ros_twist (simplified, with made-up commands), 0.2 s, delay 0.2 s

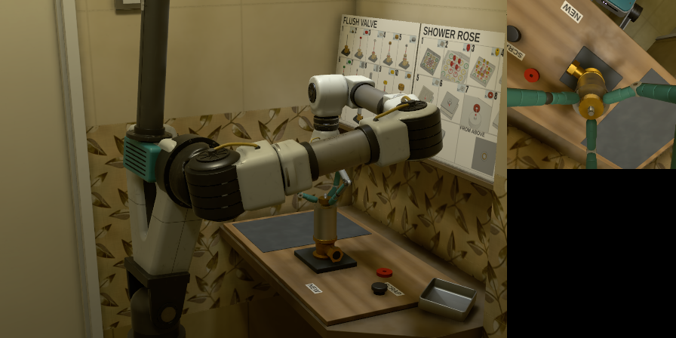R 482 59 147, 0 0 -100, 2 100 0, 36, tips 0 -25 167, 21 12 167, -21 12 168. Camera -503 -1278 727, 49 83 -27, 86 -51 -2

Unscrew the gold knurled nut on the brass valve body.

twist: {linear: {x: 0.002, y: 0.004, z: 0.000}, angular: {x: 0.00, y: 0.00, z: -0.05}}
gripper: {position: 0.025}
thumb: {thumb_x: 0.000, thumb_y: 0.005, thumb_z: 0.000}
index: {index_x: 0.000, index_y: 0.000, index_z: 0.000}
middle: {middle_x: 0.008, middle_y: 0.003, middle_z: 0.000}
